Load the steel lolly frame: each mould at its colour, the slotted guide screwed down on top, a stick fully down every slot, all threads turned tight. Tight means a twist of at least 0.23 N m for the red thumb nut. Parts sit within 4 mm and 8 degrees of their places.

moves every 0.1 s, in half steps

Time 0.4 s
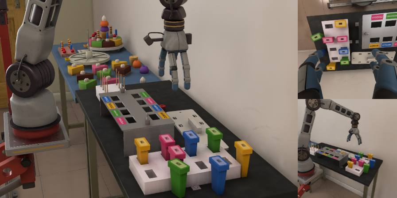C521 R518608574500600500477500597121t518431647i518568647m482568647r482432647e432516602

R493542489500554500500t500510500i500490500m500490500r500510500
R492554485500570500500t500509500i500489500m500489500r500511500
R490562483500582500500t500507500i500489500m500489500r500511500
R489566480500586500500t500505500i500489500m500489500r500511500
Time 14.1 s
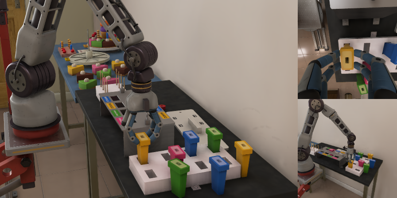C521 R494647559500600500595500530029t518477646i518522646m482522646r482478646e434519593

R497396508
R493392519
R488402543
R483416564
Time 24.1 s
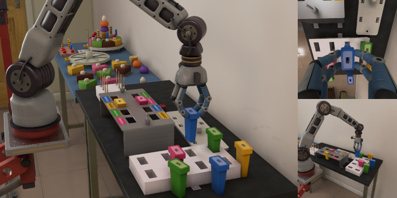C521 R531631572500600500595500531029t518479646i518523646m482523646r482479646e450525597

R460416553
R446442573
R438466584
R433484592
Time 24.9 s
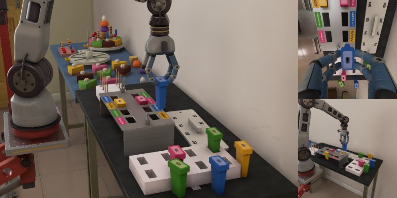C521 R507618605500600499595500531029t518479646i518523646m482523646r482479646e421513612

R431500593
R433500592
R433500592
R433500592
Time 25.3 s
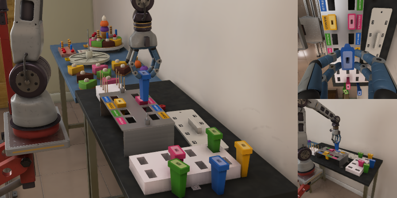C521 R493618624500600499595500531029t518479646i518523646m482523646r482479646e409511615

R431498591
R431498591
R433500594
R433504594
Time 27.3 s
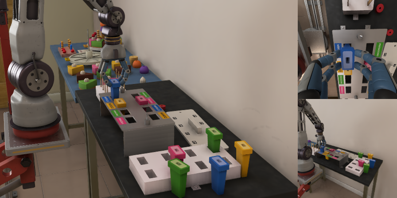C521 R465638660500600500595500531029t518479646i518523646m482523646r482479646e409511621

R502558500
R500544500
R500532500
R498524500
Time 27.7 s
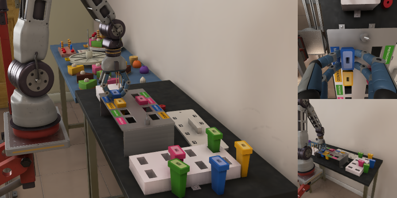C521 R465650660500600500595500531029t518479646i518523646m482523646r482479646e417513626

R498512500
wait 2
Rt500509497i500486496m500486496r500513496
R500498500t500503499i500495499m500495499r500505499
Rt500499500i500501500m500501500r500499500
R500496500
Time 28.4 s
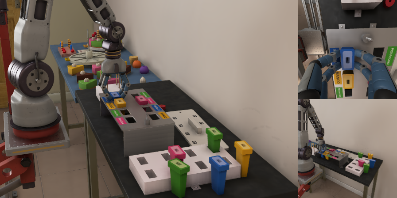C521 R465651660500600500595500531031t518478646i518524646m482524647r482478647e418513627

Rt500499500i500501500m500501500
Rr500499500
Rt500497500i500503500m500502500r500497500
Rt500494500i500505500m500505500r500494500
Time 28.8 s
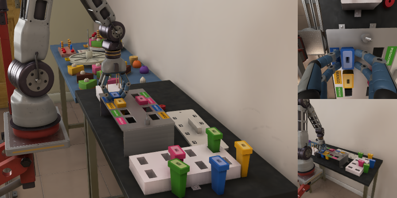C521 R465651660500600500595500531034t518476646i518526647m482525647r482476647e417513627

Rt500495500
R500492500i500502500m500503500
R500478500t500499500
R507462495
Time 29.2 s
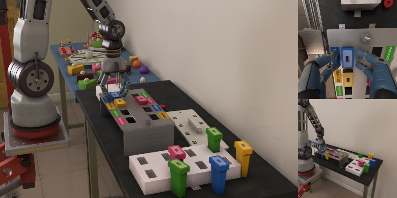C521 R465649660500600500595500531043t518471646i518530647m482530647r482471647e416512626

R516450484
R533454468
R551472448
R570490433
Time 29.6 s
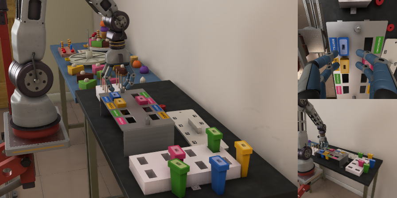C521 R471640654500600501595500531043t518471646i518530647m482530647r482471647e412511621

R579498424
R582500420
R582502418
R584500419
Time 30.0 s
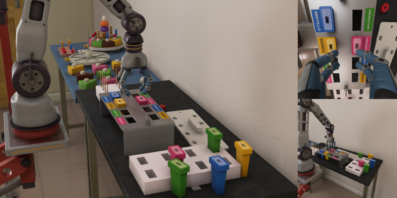C521 R487640638499600501595500531043t518471646i518530647m482530647r482471647e421513620

R584500419
R584500419
R584500421
R584500421
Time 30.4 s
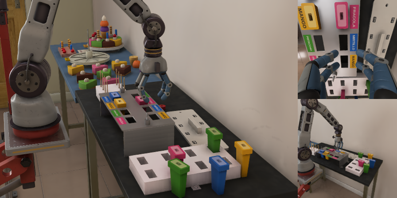C521 R505640622499600501595500531043t518471646i518530647m482530647r482471647e433516616

R584500421
R584500419498502498500
R584500419
R582500420
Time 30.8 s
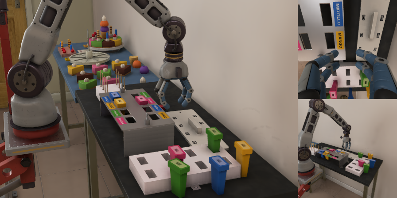C521 R522640605500600501595500530043t518471646i518530647m482530647r482471647e445521610

R584500421
R584500421
R584502419
R579506424
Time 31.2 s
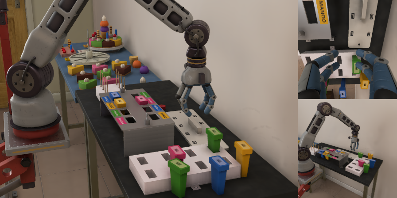C521 R539640589500600501595500530043t518471646i518530647m482530647r482471647e458529603

R572516429
R556526445
R535532466
R516524488
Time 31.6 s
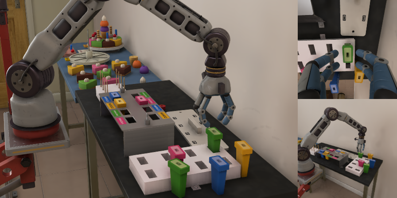C521 R551645577500600501595500530043t518471646i518530647m482530647r482471647e468538596

R505512497
R500502500
hold
hold
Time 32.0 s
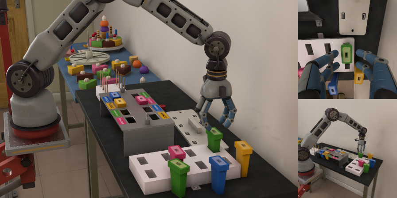C521 R551647577501600500595499530043t518471646i518530647m482530647r482471647e469539596

R498514500
R498528500
R498536500500500502500
R500532502
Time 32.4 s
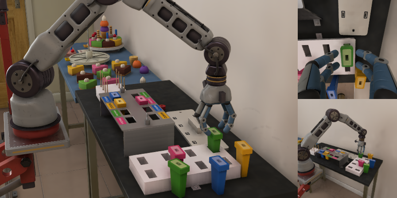C521 R551651577500600500595500530043t518471646i518530647m482530647r482471647e470541596

R500522502
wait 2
Rt500501500i500498500m500498500r500502500
Rt500505500i500495500m500494500r500506500
Rt500508500i500491500m500491500r500505500
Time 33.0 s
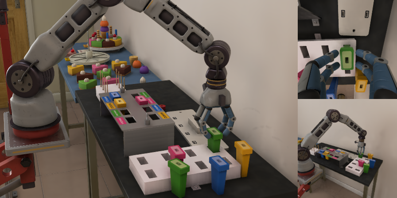C521 R551654577500600500595500530040t518472646i518528647m482528647r482472647e472542596

Rt500505500i500495500m500495500r500505500
Rt500505500i500495500m500495500r500505500
Rt500501500i500499500m500499500r500501500
Rt500505499i500492498m500491498r500507498
Rt500510497i500484495m500484495r500514495
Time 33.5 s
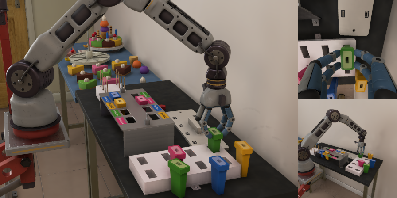C521 R551654577500600500595500530030t518477647i518523647m482523647r482476647e472542596

Rt500514495i500480492m500480492r500519493
Ri500481493m500481493
hold
Ri500482494
hold
R500498500
R500486500
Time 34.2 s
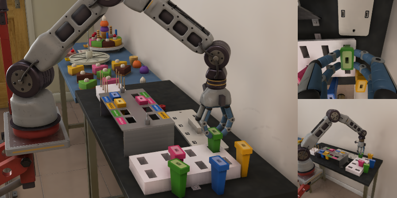C521 R551654577500600500595500530028t518478647i518522646m482521646r482477646e472542596

R500466500
R500438500
R498414500
R495396505
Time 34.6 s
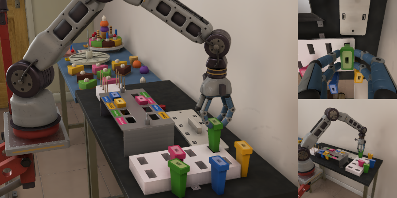C521 R551643577500600500595500530028t518478647i518522646m482521646r482477646e468538597

R488390516
R475400537
R460416555
R448442574
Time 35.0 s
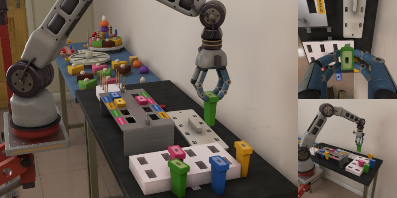C521 R546622584500600500595500530028t518478647i518522646m482521646r482477646e457529601

R438464584
R433484592
R433494592
R433500592
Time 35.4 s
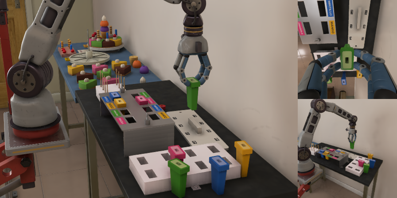C521 R533618602500600500595500530028t518478647i518522646m482521646r482477646e444521609

R433500594
R433500594
R433500592
R433500592
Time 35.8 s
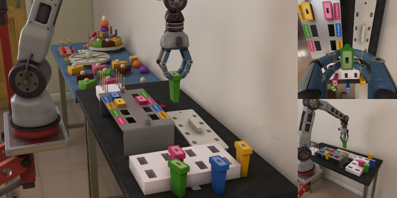C521 R519618621500600500595500530028t518478647i518522646m482521646r482477646e432516616

R433500594
R433500594
R433498592
R433500592
